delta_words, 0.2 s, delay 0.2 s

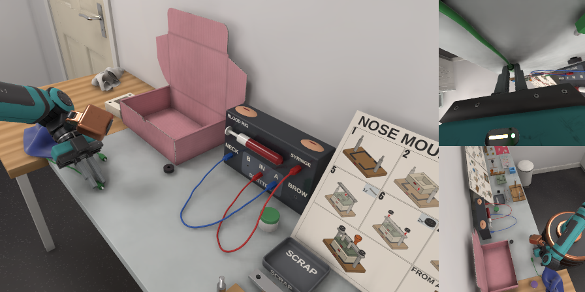R -290 536 618, 57 63 -53, 68 1 74, 12. Camera 554, 2 56 83, 100 -3 0

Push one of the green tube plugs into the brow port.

R right 68 up 32 near 56 ccw 14 close 12
